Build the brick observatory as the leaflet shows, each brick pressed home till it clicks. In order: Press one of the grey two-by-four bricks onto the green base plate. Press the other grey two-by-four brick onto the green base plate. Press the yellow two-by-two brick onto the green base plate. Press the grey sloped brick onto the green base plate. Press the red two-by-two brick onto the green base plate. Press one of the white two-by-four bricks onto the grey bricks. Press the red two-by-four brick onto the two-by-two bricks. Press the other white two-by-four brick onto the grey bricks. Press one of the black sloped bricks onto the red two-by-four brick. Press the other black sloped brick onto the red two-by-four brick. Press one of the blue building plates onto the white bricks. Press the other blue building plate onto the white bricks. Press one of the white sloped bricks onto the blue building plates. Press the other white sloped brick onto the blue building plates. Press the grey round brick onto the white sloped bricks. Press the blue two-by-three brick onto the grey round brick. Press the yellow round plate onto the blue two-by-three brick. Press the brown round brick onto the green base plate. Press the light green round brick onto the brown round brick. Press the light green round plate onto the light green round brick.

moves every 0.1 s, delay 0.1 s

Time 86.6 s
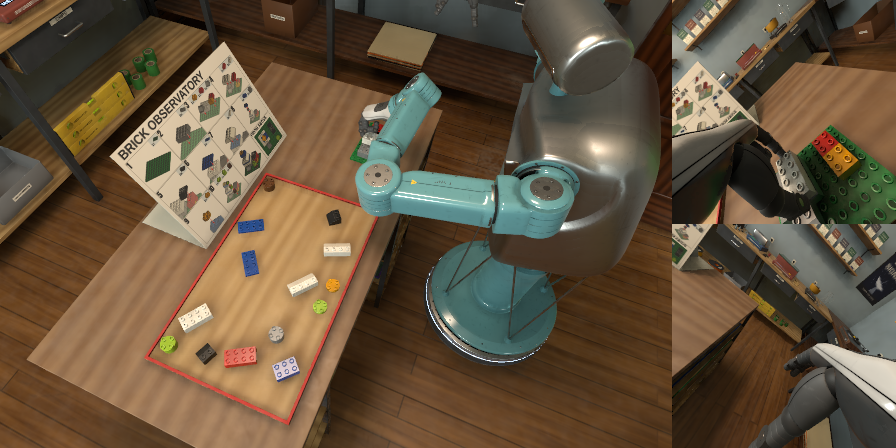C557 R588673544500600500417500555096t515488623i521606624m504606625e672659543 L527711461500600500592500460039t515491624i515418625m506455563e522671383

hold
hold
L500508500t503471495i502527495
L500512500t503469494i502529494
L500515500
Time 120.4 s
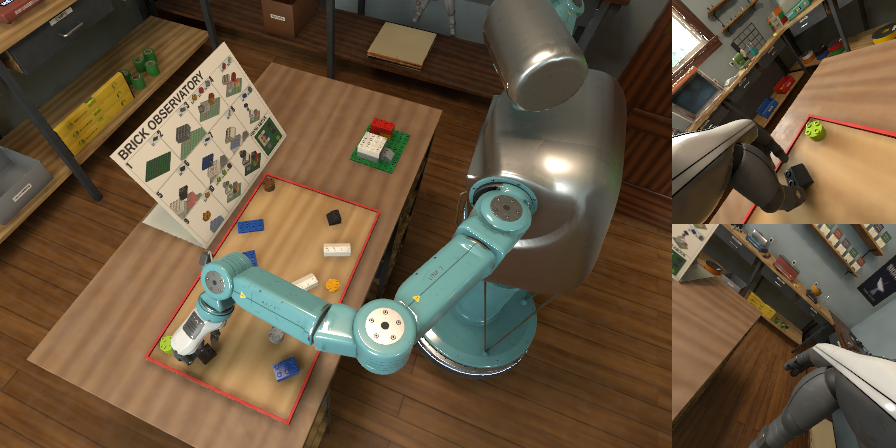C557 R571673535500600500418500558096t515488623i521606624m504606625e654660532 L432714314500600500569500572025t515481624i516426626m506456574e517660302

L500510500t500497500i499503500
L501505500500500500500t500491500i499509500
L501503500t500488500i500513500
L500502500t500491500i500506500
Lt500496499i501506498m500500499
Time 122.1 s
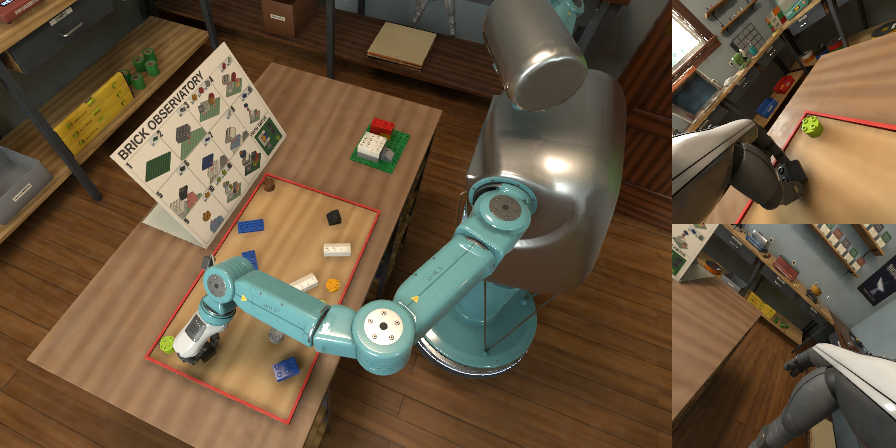C557 R571673535500600500418500558096t515488623i521606624m504606625e654660532 L432713314500600500570500572015t515474624i516434625m507456565e517660301

L514471523500511500500e510490491
L521477533499516500500
L524487537500519500500
L525494539500520500500
L525498539500520499500
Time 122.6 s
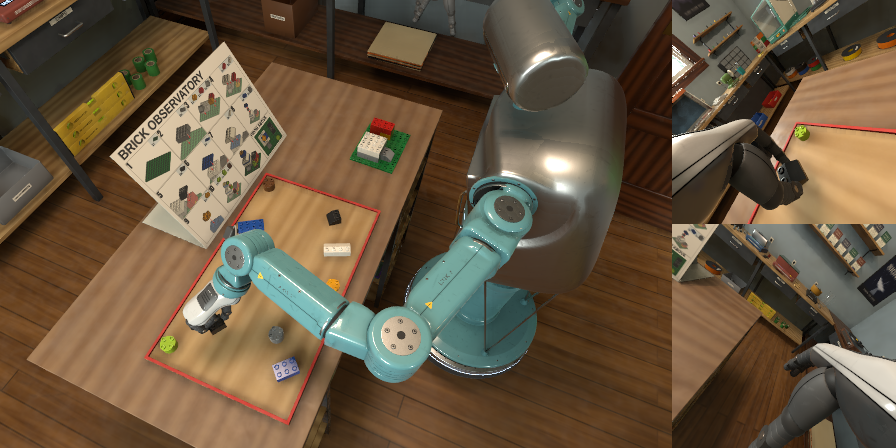C557 R571673535500600500418500558096t515488623i521606624m504606625e654659532 L442702328499600500585501552015t515474624i516434625m507456563e523657296

L525499539501519499500
L525500539501519499500
L526501539500519499500
L525501539500520500500
L525500539501520500500
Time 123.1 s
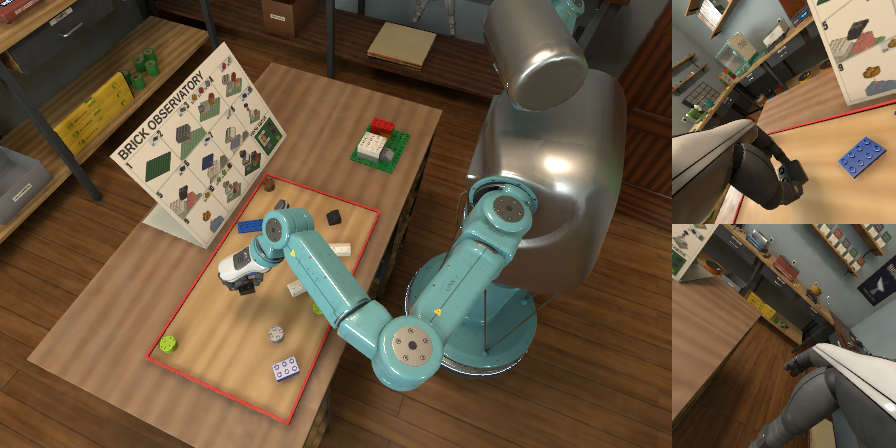C557 R571673535500600500418500558096t515488623i521606624m504606625e654659532 L455702348500600499598500520015t515474624i516434625m507456563e525658295

L525500539501519499500
L525500539500519499500e495496503
L525500539500519499500e493495506
L525500539501520500500e493496506
L525501539501520500500
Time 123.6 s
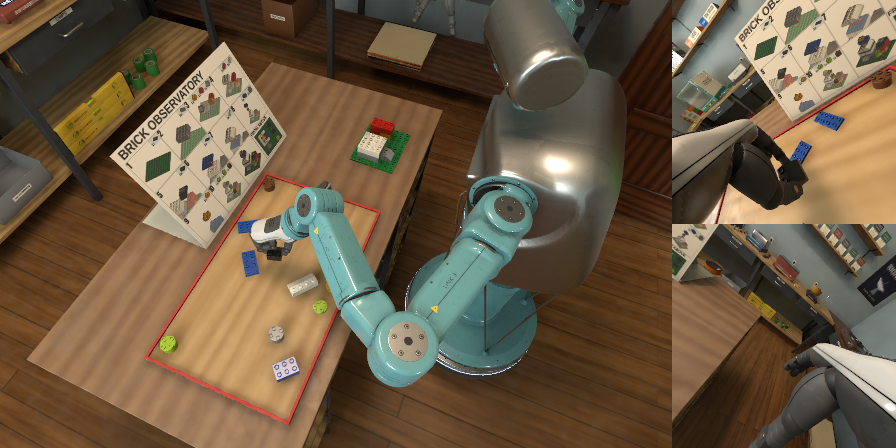C557 R571673535500600500418500558096t515488623i521606624m504606625e655659532 L469702368500600500599500484015t515474624i516434625m507456563e522657297

L525500539500519500500t503480495i502518495m500499500
L525500539500519499500
L525500539500520499500
L525500538501520499500
L525500538501519500500
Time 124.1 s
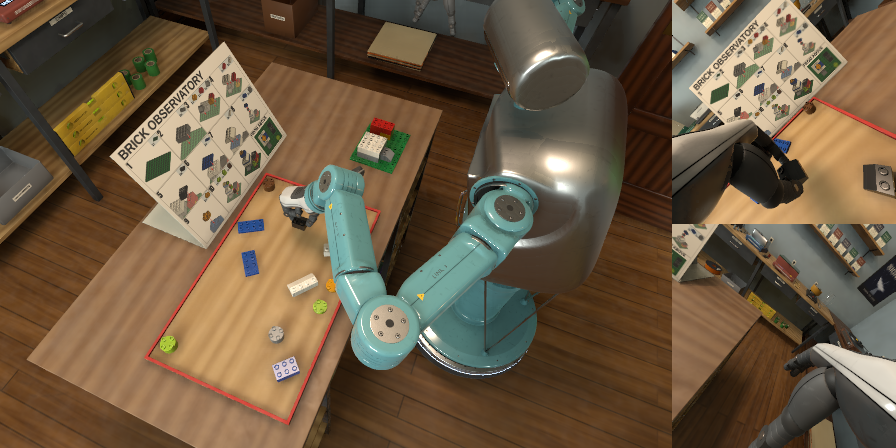C557 R571673535500600500418500558096t515488623i521606624m504606625e655659532 L482702389500600500587500451014t516473624i515433626m507455563e515656305

L525500539500519500500e482495523
L525500539500519500500e482493525
L525499539500519500500
L525499539501519500500
L525500539501520499500t500482495i503520494
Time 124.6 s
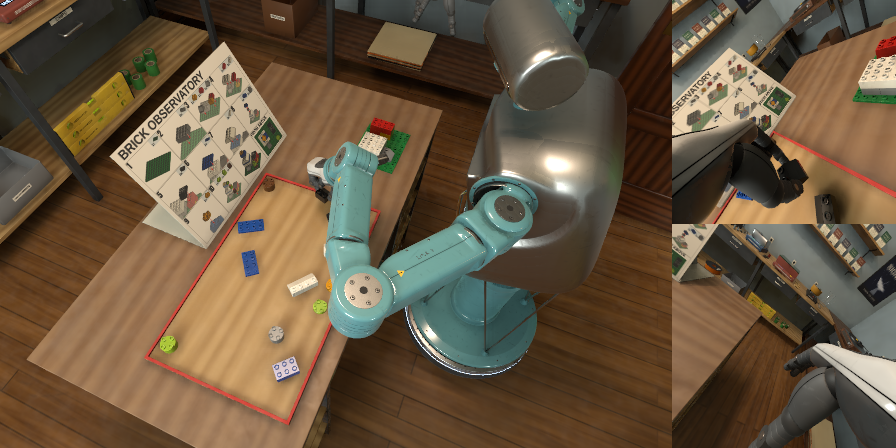C557 R571673535500600500418500558096t515488623i521606624m504606625e654659532 L495702409500600500565500424014t517473624i515433626m507455563e505654319

L524501539501520499500
L525501538500519500500e486496534
L525500538500519500500
L525499539500519500500
L525500539501519500500
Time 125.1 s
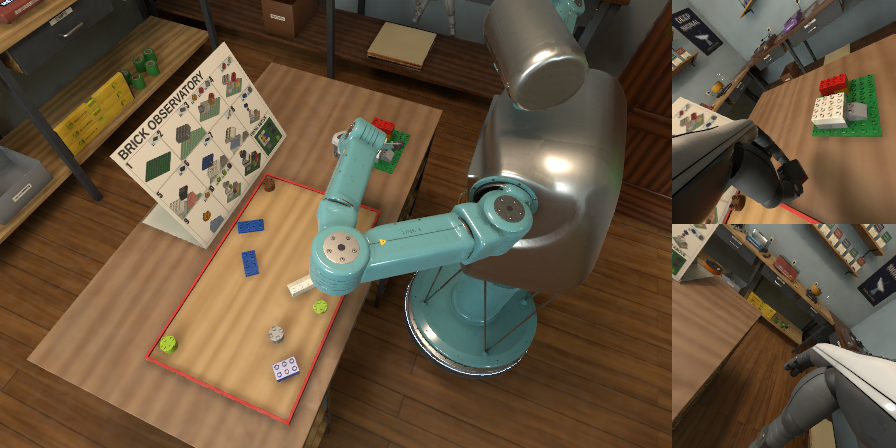C557 R571673535500600500418500558096t515488623i521606624m504606625e654659532 L509702429500600499535499406014t516473624i515433626m507455563e498653338

L525500538501519500500
L525500538501520500500e496499540
L525499539500520500500e498498541
L525500539500519500500e500500542
L525500539501519500500e503502543
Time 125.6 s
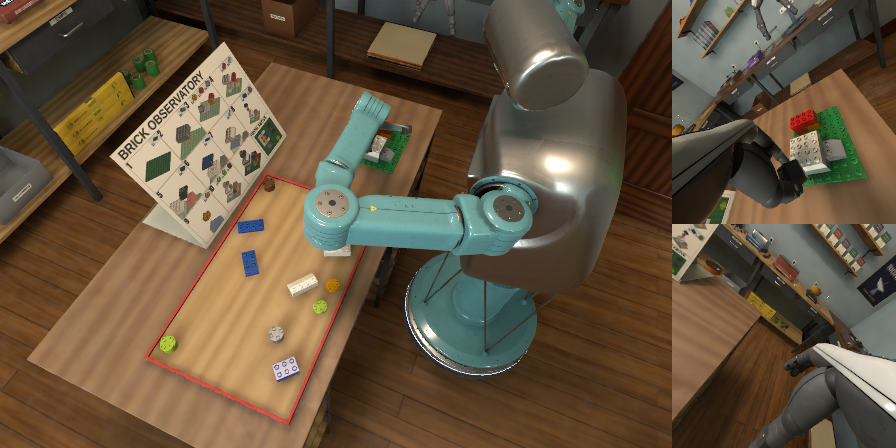C557 R571673535500600500418500558096t515488623i521606624m504606625e654659532 L522702449500600499499499400014t516473624i515433626m507455563e497653359

L524500539501519499500
L524500538501519499500
L524502536500518500500
L521503531500516500500
L515506522501511500500
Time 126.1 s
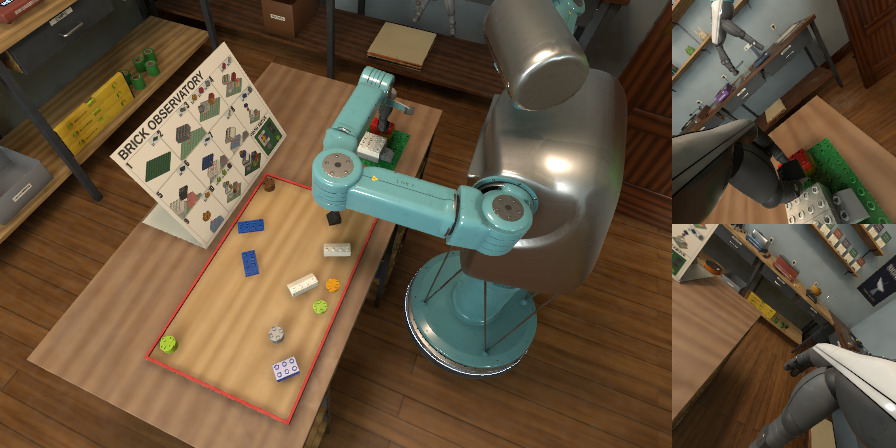C557 R571673535500600500418500558096t515488623i521606624m504606625e654659532 L535702469500600499466499406014t516473624i515433626m507455563e501656381

L507510511501505500500
L502510503
L500506501
hold
hold
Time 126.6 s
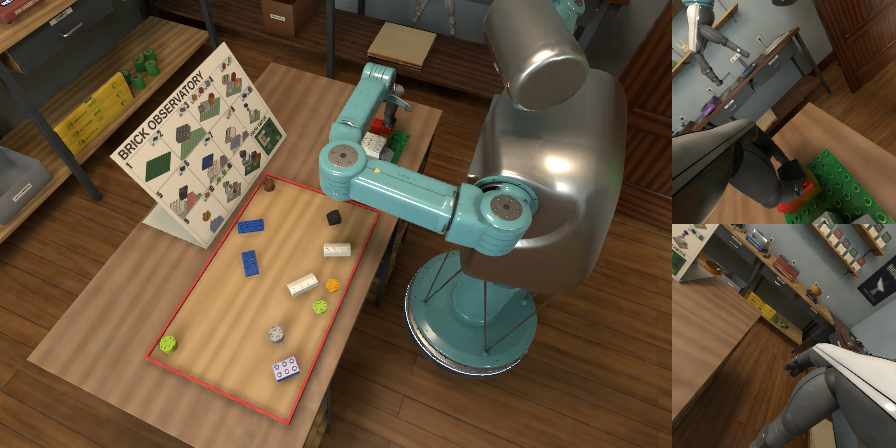C557 R571673535500600500418500558096t515488623i521606624m504606625e655659532 L538706473501600500459500409014t516473624i515433626m507455563e503659385

hold
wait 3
L499500498500503501500
L498501497501505501500
L498502498501504501500
L500502499500502500500
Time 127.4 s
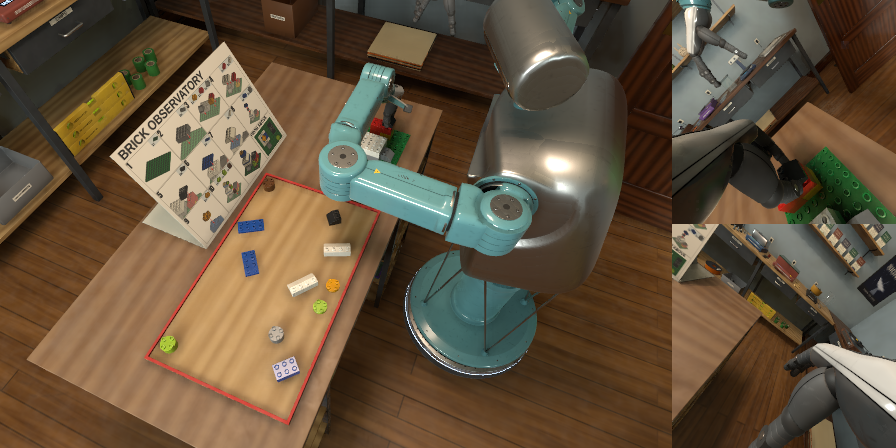C557 R571673535500600500418500558096t515488623i521606624m504606625e655659532 L537706473500600501456500410014t516473624i515433626m507455563e502660384

L500502500
L500502501
L500503502
L500504502
L500505501
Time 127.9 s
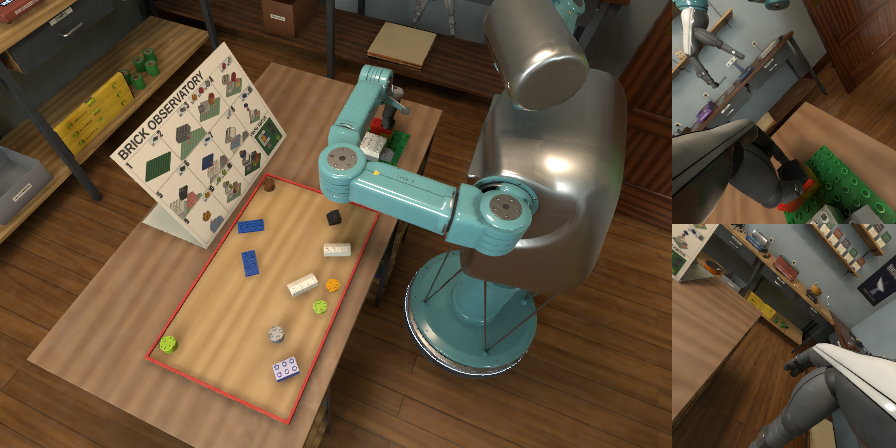C557 R571673535500600500418500558096t515488623i521606624m504606625e655659532 L537707473500600500455500411014t516473624i515433626m507455563e503661384

L500506500
Lt499482495
hold
hold
L500505500t500479493i504523492
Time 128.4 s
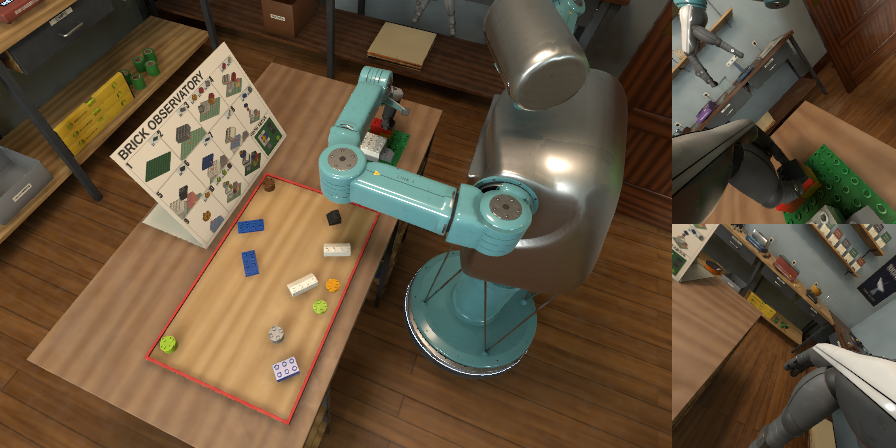C557 R571673535500600500418500558096t515488623i521606624m504606625e655659532 L537708473500600501455500411014t516474624i515433626m507455563e503661384

L500507500t500475492i504526491
L500509500i505527490
L500510500t501474491
hold
hold
hold
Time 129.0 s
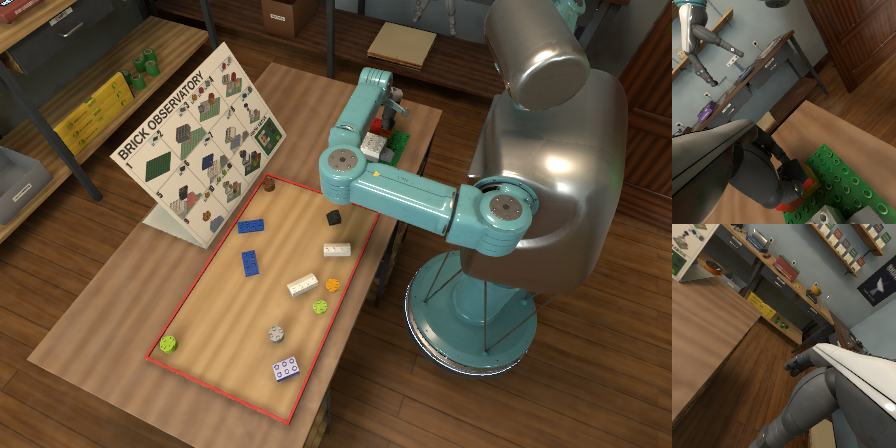C557 R571673535500600500418500558096t515488623i521606624m504606625e655659532 L537709474500600501455501411014t517474624i517434625m507455563e503662384

L500504499498501500500t501480494i502520493e500497501
L500500499t500493499i500507499
L501500499t500501500i500499500
L501500499t499501500
L500499500t500502500i501499500
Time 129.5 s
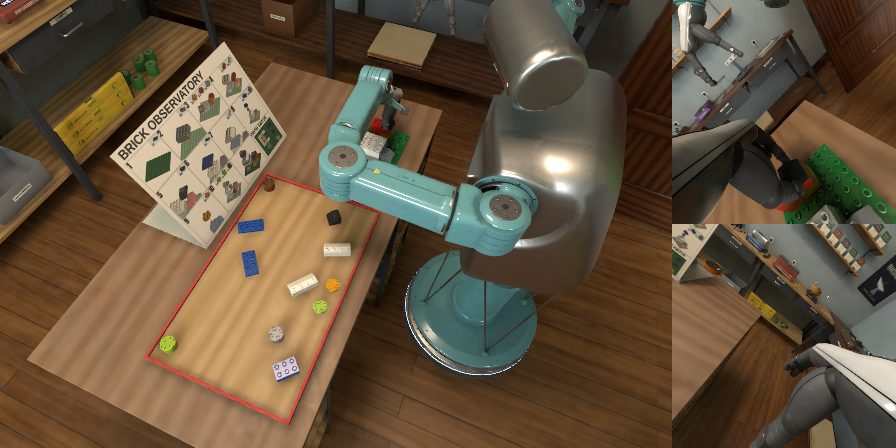C557 R571673535500600500418500558096t515488623i521606624m504606625e654659532 L537708473500600499455499411017t517476624i517431626m507455563e503660385

L500497500t500502500i501499500
L500491500t500504500i501497500
L499484498500499500500
L494479489499497500500t500502500i500497500m500500502
L487478477499494500500t499502500i498497500m500501506
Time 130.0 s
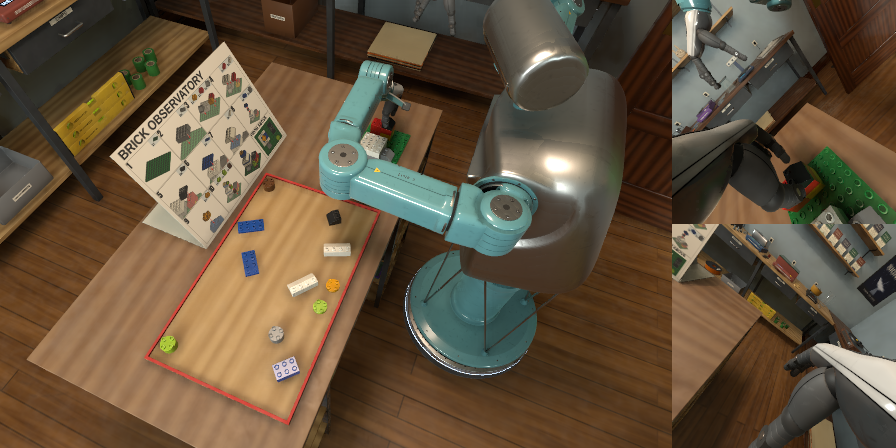C557 R571673535500600500418500558096t515488623i521606624m504606625e654659532 L537702472500600499456499410023t517479624i518428626m507455563e502657383

L480483463500490500500m500500506
L475490454500487500500i498498500m500500506e487490446
L473496450500486499500t499501500m500500505e491491443
L473499449500486499500m500501505
L473500449499486500500
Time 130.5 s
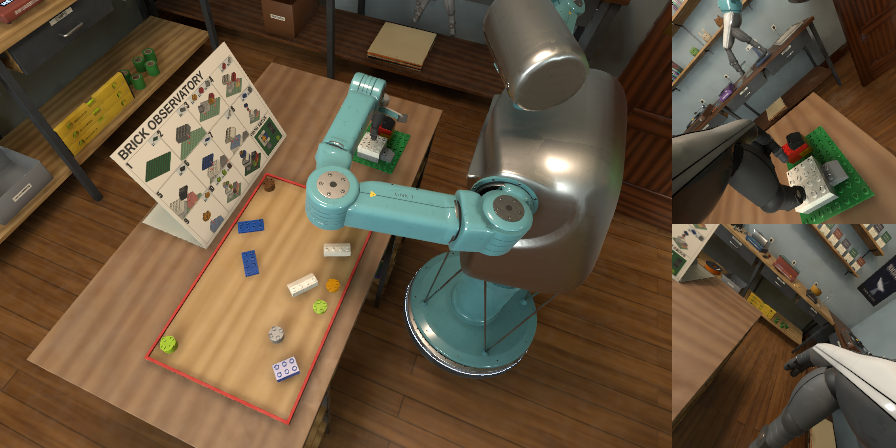C557 R571673535500600500418500558096t515488623i521606624m504606625e655659532 L524697449500600500477500403025t515481624i515426626m507456573e497652356

L472500449499485500500
L472500449499485500500
L473501449499486500500
L473502449499486500500e518500445
L473504450499486500500
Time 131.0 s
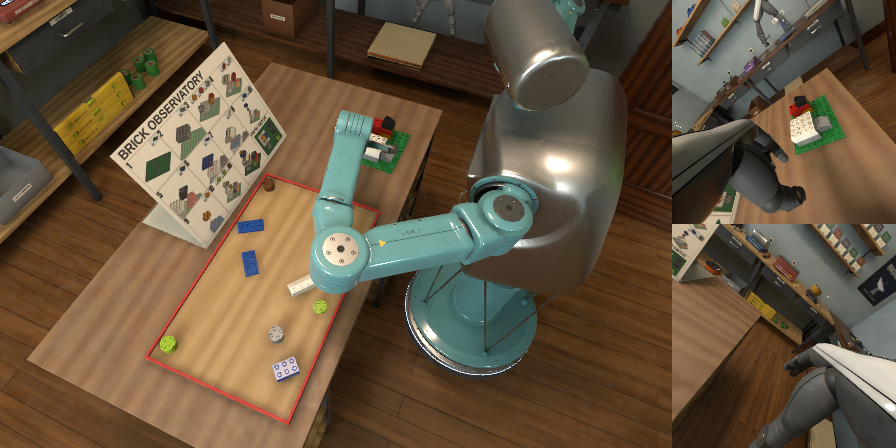C557 R571673535500600500418500558096t515488623i521606624m504606625e655659532 L509698422500600499504499400025t515481624i515425626m507457574e502654326

L473509451500486500500
L475515453500487500500
L481521463499490500500
L487525476499493500500
L493522488
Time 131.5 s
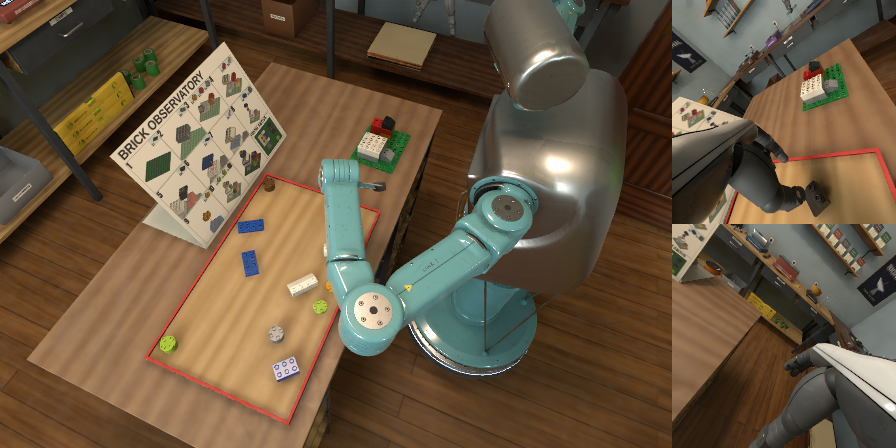C557 R571673535500600500418500558096t515488623i521606624m504606625e655659532 L498706401500600500524499403025t515481624i515425626m507457574e513659306

L497516495
L499508500
L500504501
hold
L500500500
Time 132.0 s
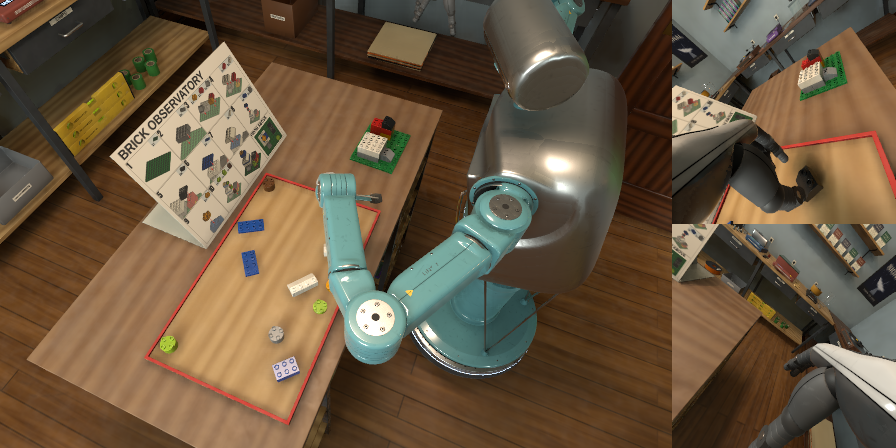C557 R571673535500600500418500558096t515488623i521606624m504606625e655659532 L497710400500600499524499403025t515481624i515425626m507457574e514660306

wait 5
L502501498
L505501495501499500500
L506502494
L505502496
L502508498
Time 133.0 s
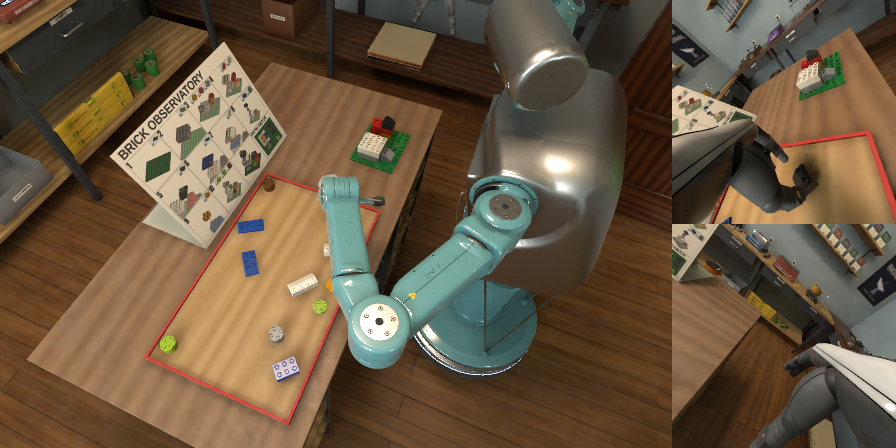C557 R571673535500600500418500558096t515488623i521606624m504606625e655659532 L499711398500600500525500403025t515481624i515425626m507457574e516661303

L501513499
L500515499
L500512500t500497500i500504499
L500508501t500492500i500510500
L500504500t500488500i500513500
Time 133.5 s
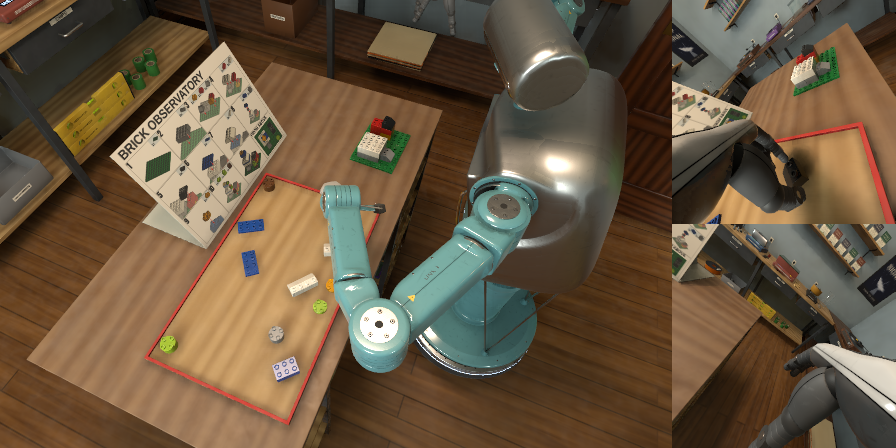C557 R571673535500600500418500558096t515488623i521606624m504606625e655659532 L499717398500600500525500403023t515480624i515427625m507457574e516663303

Lt500489500
Lt500499500i500504499
Lt501492497i502511496m500500498
Lt501485495i503517494m500500497
Lt502482495i503518494m500500497
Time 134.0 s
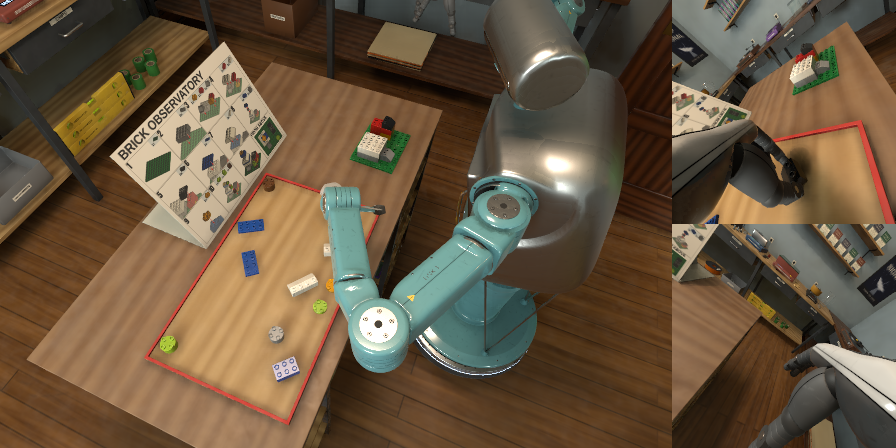C557 R571673535500600500418500558096t515488623i521606624m504606625e655659532 L499717398500600500525500403016t515476624i515434625m507457573e516663303

Lt501480495m500500497
Lm500500497
Lm500500497
Lt502481495m500500497
L500498500
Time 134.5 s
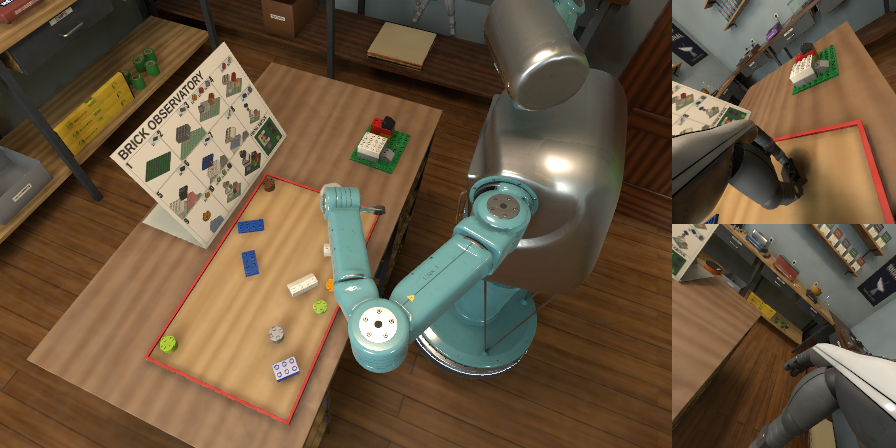C557 R571673535500600500418500558096t515488623i521606624m504606625e655659532 L499717398500600500525500403015t515475624i516434625m507456568e516663303

L500495500m500500497
L500487501
L500478502m500500497e498490503
L499472513500503501500
L499472529500506500500
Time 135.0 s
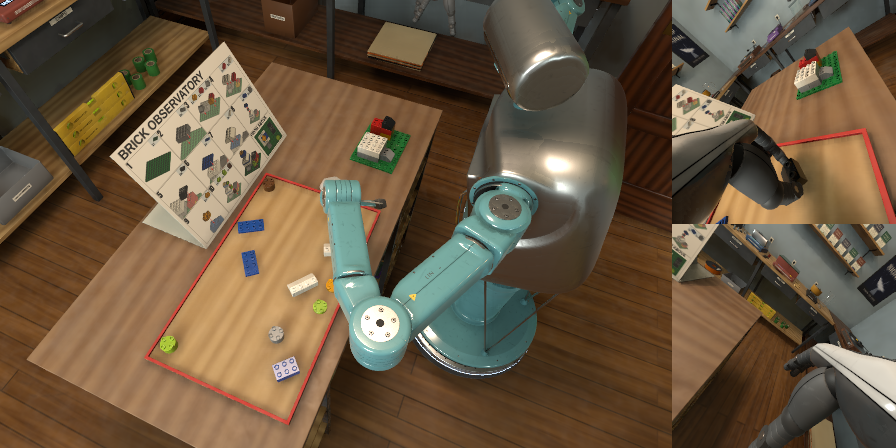C557 R571673535500600500418500558096t515488623i521606624m504606625e654659532 L499709400500600500524500403015t515475624i516434625m507456564e515659305

L500478544500509500500m500499499
L502486551500511500500
L504493554500512500500e472495552
L507497554500512500500e477495553
L511499553500512501500e482497553
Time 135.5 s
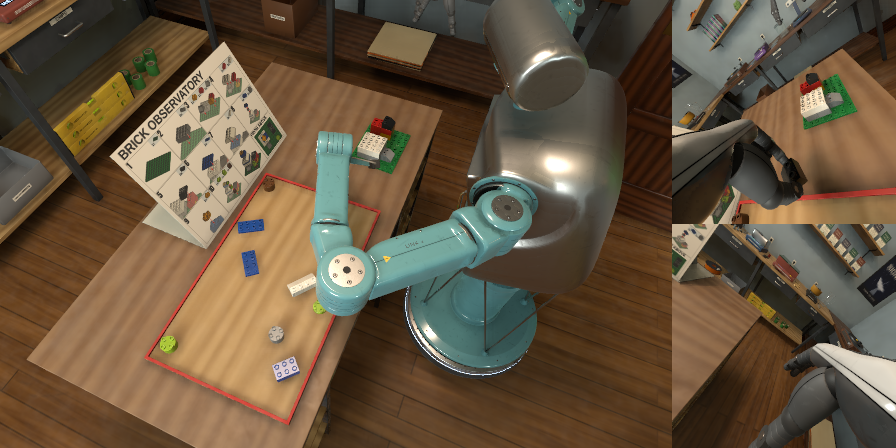C557 R571673535500600500418500558096t515488623i521606624m504606625e654659532 L501702426500600499505499400015t515475624i516434625m507455563e500656330

L515500552501513500500e487499553
L518500552501513500500
L520500550501512500500
L523500549501512501500
L527500547501512501500
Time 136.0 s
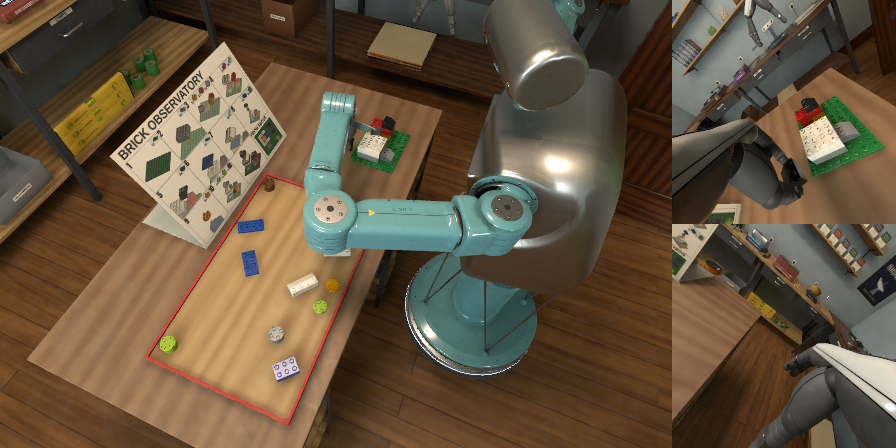C557 R571673535500600500418500558096t515488623i521606624m504606625e654659532 L511702452500600500482500402015t515475624i516434625m507455563e496657358

L530500545500512500500e506500550
L532500543500512500500e510499550
L532502539501511500500e512501545
L529504533501510500500
L521507522501507500500
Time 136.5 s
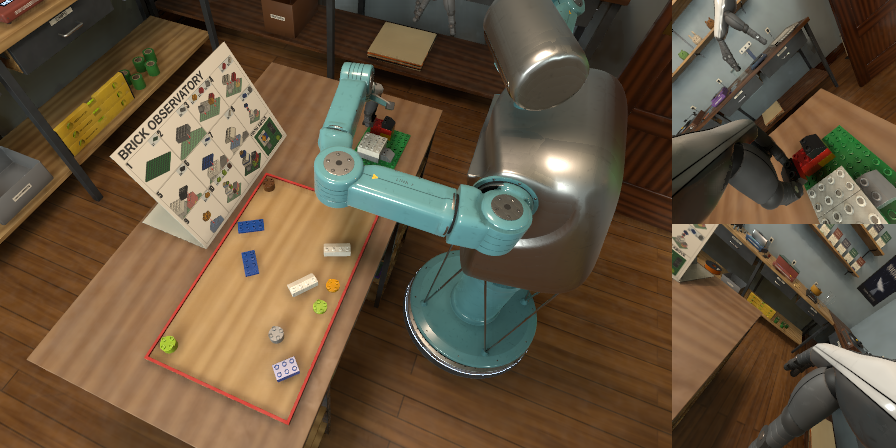C557 R571673535500600500418500558096t515488623i521606624m504606625e655659532 L527703473500600499462499408015t515475624i516434625m507455563e502658382

L511510511
L503509503
L500505500
hold
hold
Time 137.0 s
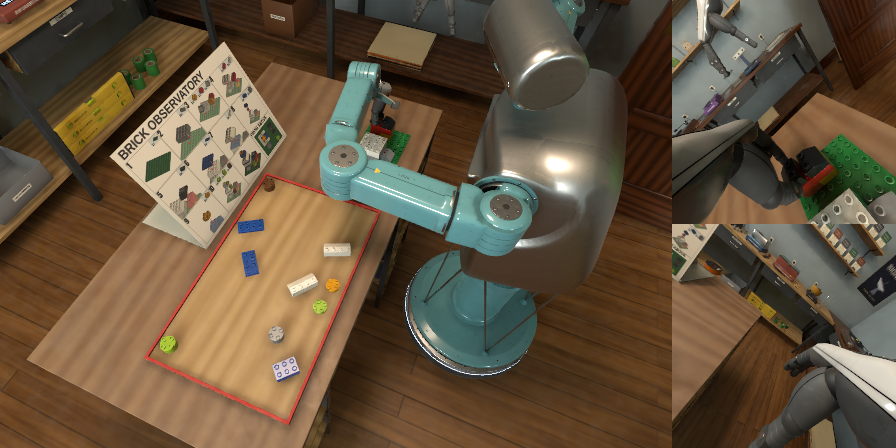C557 R571673535500600500418500558096t515488623i521606624m504606625e655659532 L530706476500600500459500409015t515475624i516434625m507455563e503660385

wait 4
L502500499500501500500
L504501499
hold
L502501500
L501502501
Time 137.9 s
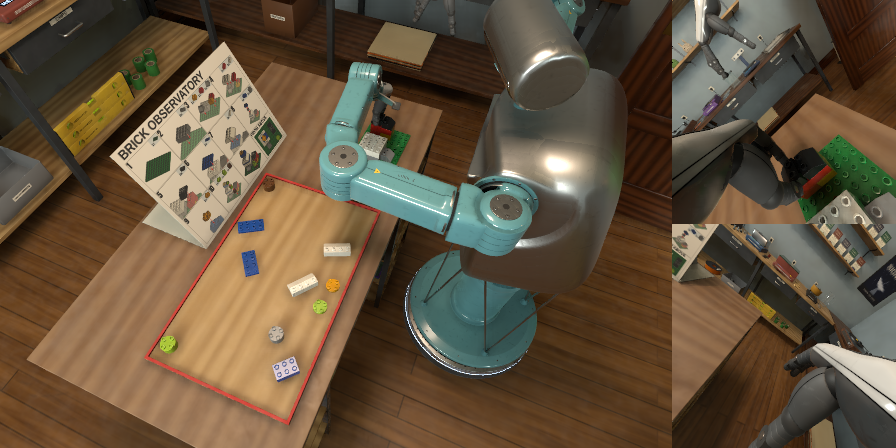C557 R571673535500600500418500558096t515488623i521606624m504606625e655659532 L531707476500600500459500409015t515475624i516434625m507455563e503660385

hold
L500503501
L501504502
L500505501
L500506500
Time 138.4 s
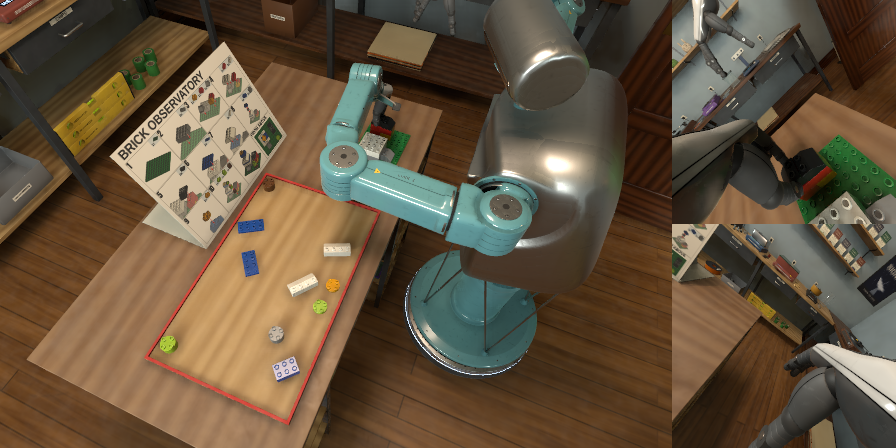C557 R571673535500600500418500558096t515488623i521606624m504606625e655659532 L531708477500600500459500409015t515475624i516435625m507455563e503661386

hold
hold
L499507500t504477493i503520493
L499508500t504474492i504523492
L500509500t504473491i504524491
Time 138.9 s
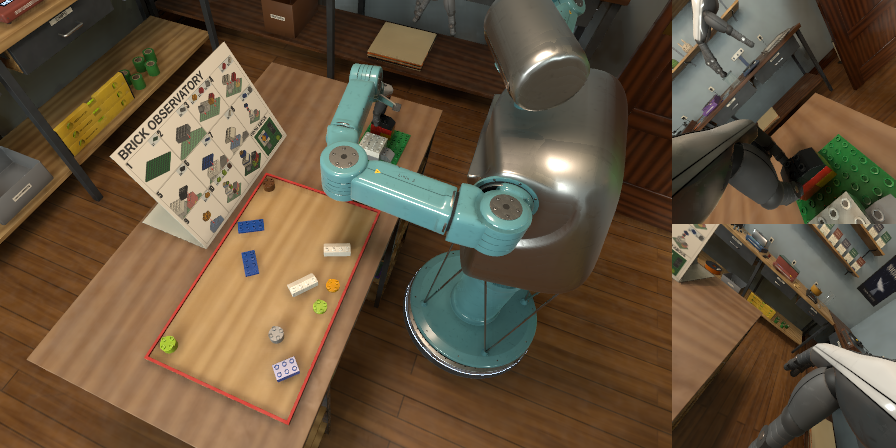C557 R571673535500600500418500558096t515488623i521606624m504606625e655659532 L531708477500600500459500409015t516475624i516435625m507455563e503661386

L500508500
L501508499
hold
hold
L500504499499501499500t501487497i500513497
L500500499498501499500t500501500i500501500
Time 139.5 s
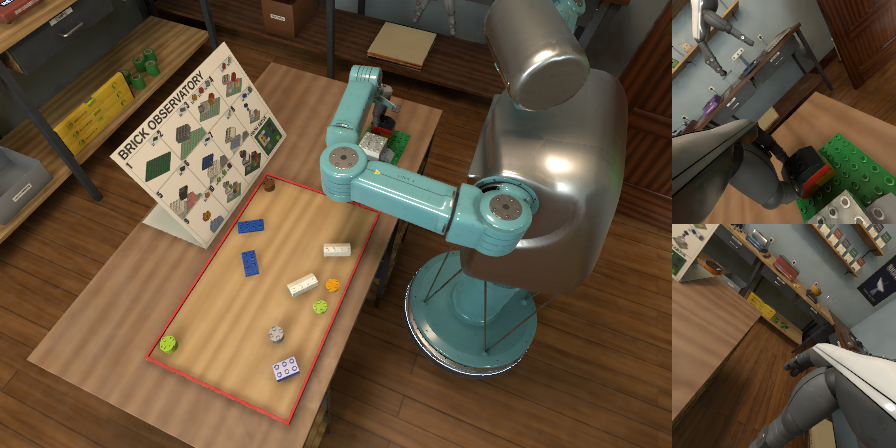C557 R571673535500600500418500558096t515488623i521606624m504606625e655659532 L531708477500600500459500409015t517474624i517434625m507455563e503661386

L500500500i500499500
L500500500t500502500i501499500
Lt500501500i501498500
L500498500t500502500i501498500
L500495500t500503500i500497500
L500491500m500500501
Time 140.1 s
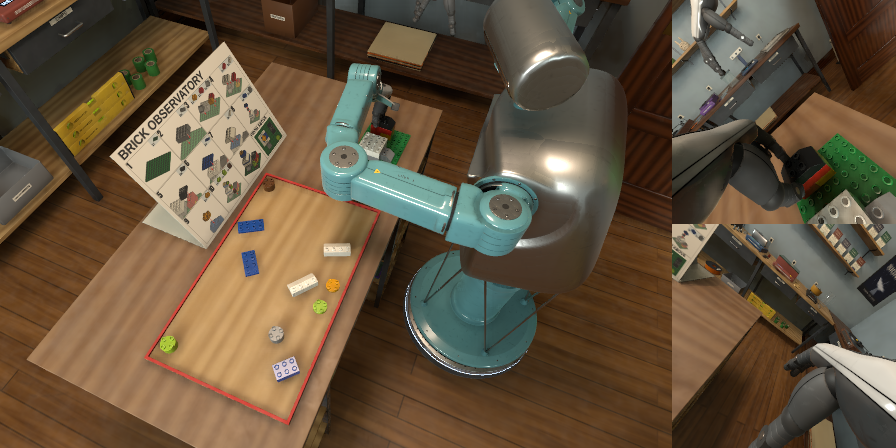C557 R571673535500600500418500558096t515488623i521606624m504606625e655659532 L531708476500600499458499409020t516478624i518431626m507455563e503661386

L500486500i499498500m500501505
L500483500t499501500i498498500m500502507
L500486500t499500500m500501507e500489500
L500491500m499500506
hold
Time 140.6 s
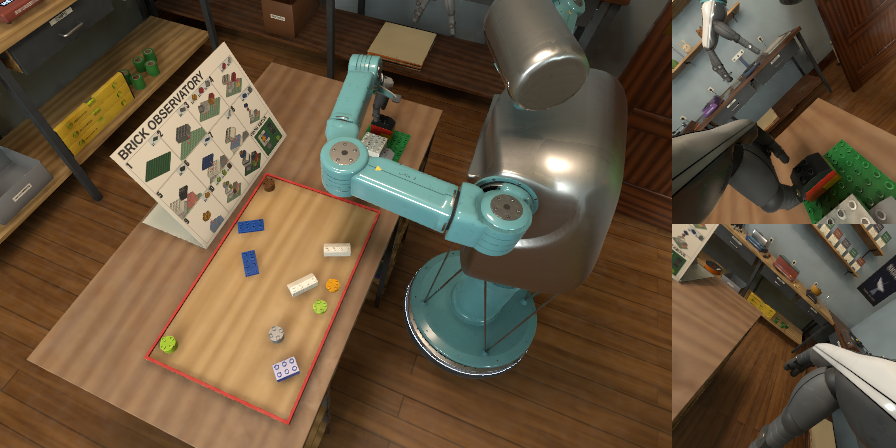C557 R571673535500600500418500558096t515488623i521606624m504606625e655659532 L531701476500600499458499409023t516480624i516427626m507457571e503657386

Lm500499503
L500500500
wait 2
Lt500501500i500498500
Lt500508501i499490501
Lt499519502i499480501
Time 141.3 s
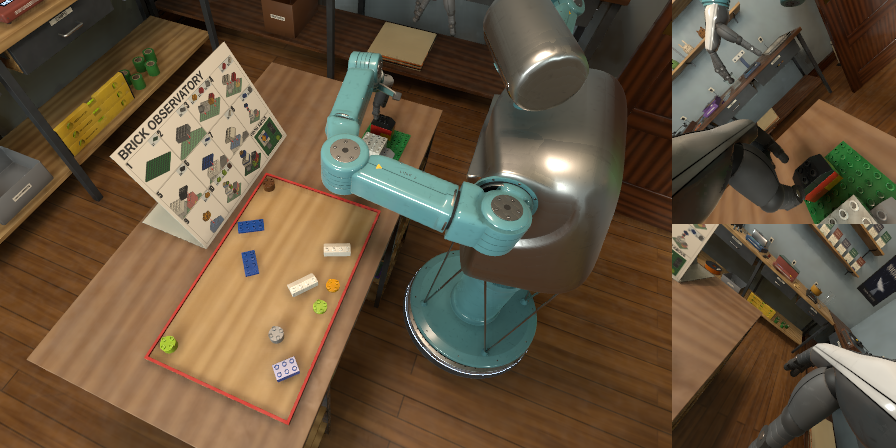C557 R571673535500600500418500558096t515488623i521606624m504606625e654659532 L531700476500600499458499409026t515481624i515424626m507456574e503656386

Lt500527500i500476499
Lt501522498i501478496
Lt501515497i501486497
hold
hold
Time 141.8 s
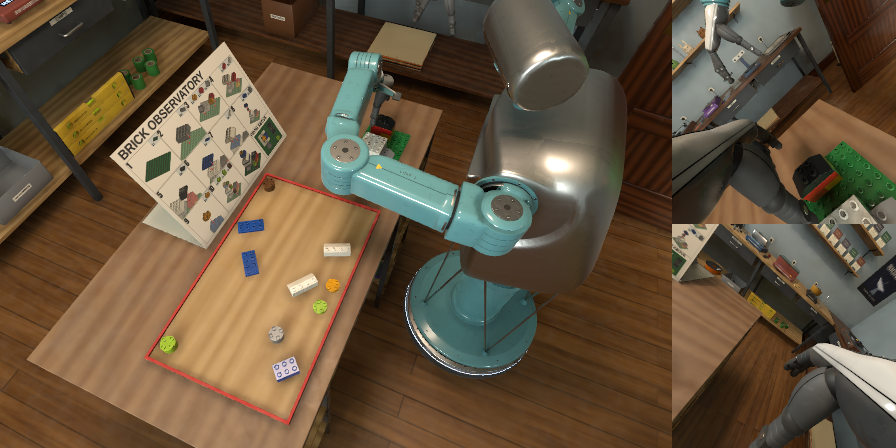C557 R571673535500600500418500558096t515488623i521606624m504606625e654659532 L531700476500600499458499409071t516511623i516394624m507456574e503656386

hold
L495497495501499500500t499491501i499505502
L489494489501498501500t499489501i499511502
L481494481501496501500t500487501i500511502
L475496474500494500500t500490498i500512499
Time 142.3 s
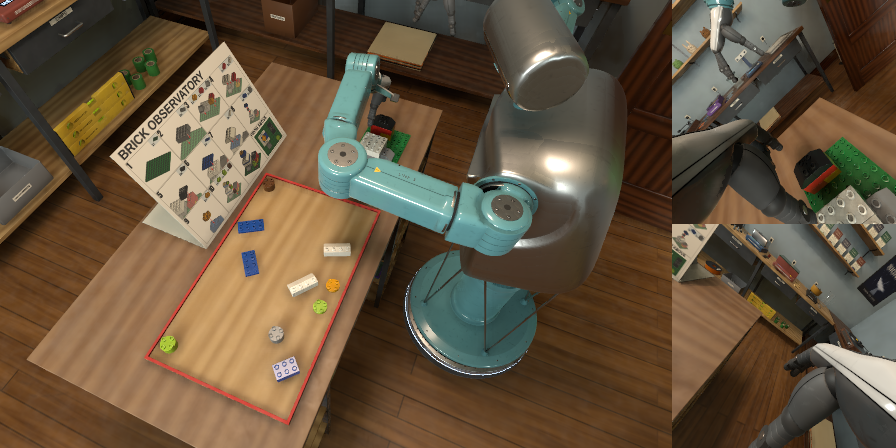C557 R571673535500600500418500558096t515488623i521606624m504606625e654659532 L526699472499600500461500408056t515501624i515404626m507456574e501656381

L467498467500493500500t500489491i500510493
L462500463500492500500t500487483i500510488e490500457
L460501460500492500500t501490485i501511484e492500456
L461500460499492500500t500496491i501510488e495501457
L461499460499492500500t500496496i500503493e498502459
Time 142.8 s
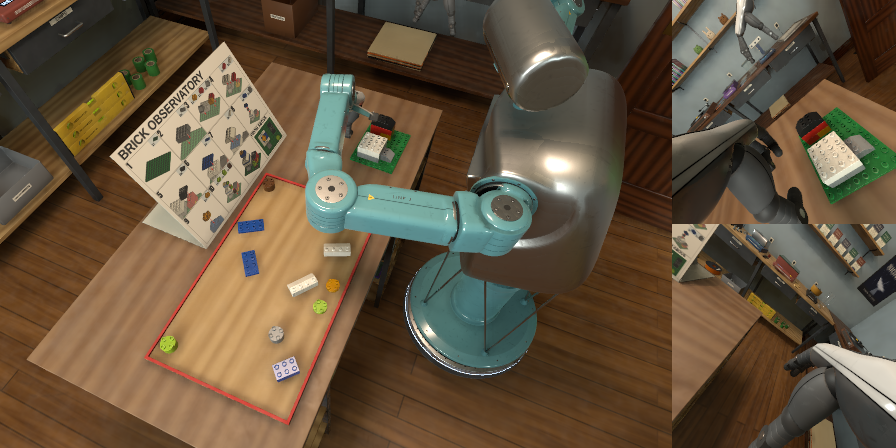C557 R571673535500600500418500558096t515488623i521606624m504606625e654660532 L507698453499600501474500403030t516485608i516423609m507456574e496657359

L461500460499492500500t500498499i500498500e501502461
L460501460500492500500t500496499i500502499m500500499e503502462
L460501461500491499500t500498500i500502500m499500500
L460500461500491500500t500498499i500503498
L461500460499492500500t500500499i500501500
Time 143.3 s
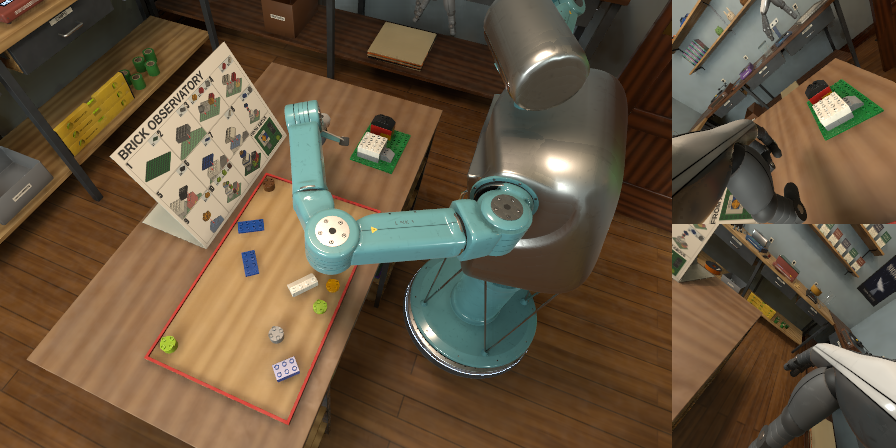C557 R571673535500600500418500558096t515488623i521606624m504606625e655659532 L486698433500600501490501401025t516481607i516425607m506456574e498658340

L461500460499492500500
L460500461499492500500t500501500m501500500e507500477
L460500461500492500500e507499479
L461501460500491500500e506500482
L461504460500491500500e505502485
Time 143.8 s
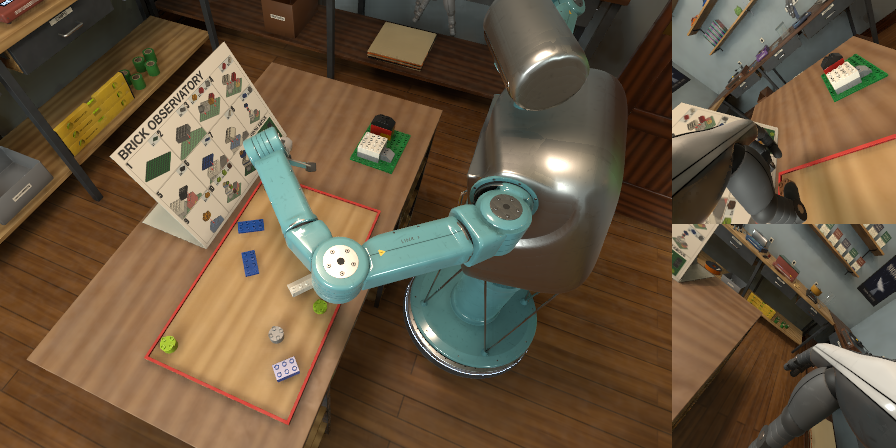C557 R571673535500600500418500558096t515488623i521606624m504606625e655659532 L465699412500600501505501400026t516481606i516425607m507456574e501659328

L461506461499492501500
L462513462499492501500
L465519465500493500500
L474526474500494500500
L484528484
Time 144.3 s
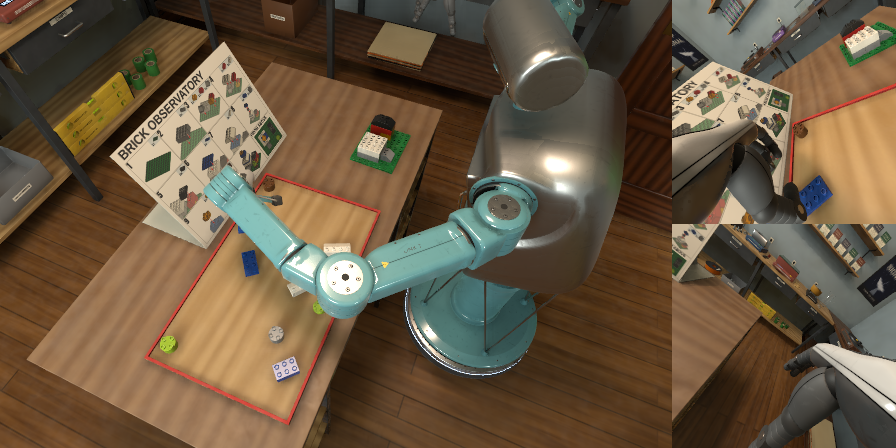C557 R571673535500600500418500558096t515488623i521606624m504606625e654659532 L447706394500600501518500402026t516481606i516425607m507456574e503663324

L492523492499498501500
L497515498
L500508500
hold
hold
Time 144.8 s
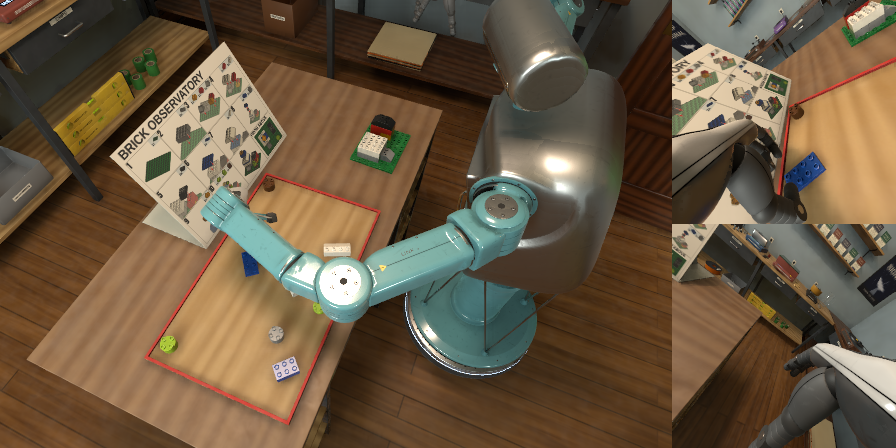C557 R571673535500600500418500558096t515488623i521606624m504606625e654659532 L445714392500600500519500402026t516481606i516425607m507456574e503666324

L500500500
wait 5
L502501501501501500500
L504501501501502499500
L504501501500503499500
L504503501
L503511501500501500500
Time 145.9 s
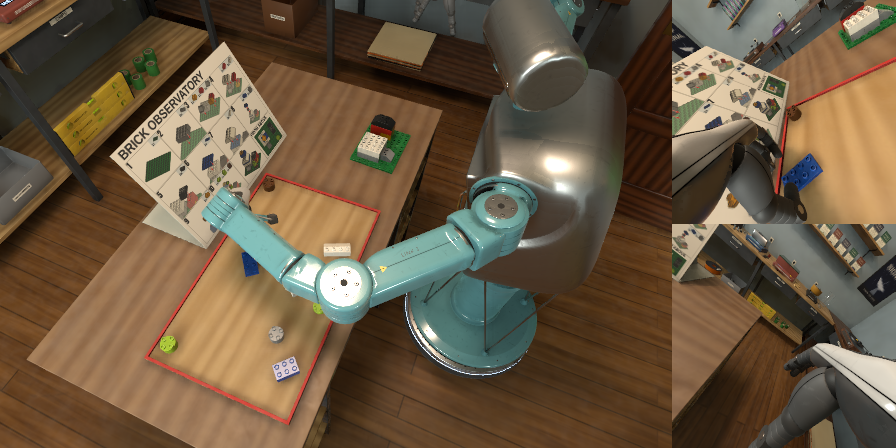C557 R571673535500600500418500558096t515488623i521606624m504606625e654659532 L446714392500600500516500401026t516481606i516425607m507456574e503667324

L501519500e501504500
L500520500
L500515500
L500509500
hold
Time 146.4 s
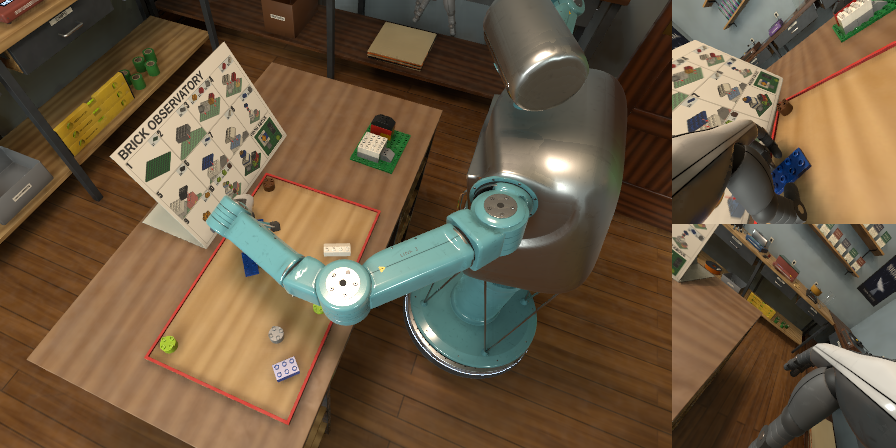C557 R571673535500600500418500558096t515488623i521606624m504606625e654659532 L447722392500600500516500401026t516481606i516425607m507456574e503669324

hold
Lt500498500i500503500
Lt501492500i501508500
Lt501491500i500506500
Lt500498499i500501499m500500499
Lt500504500i500502500m499500500
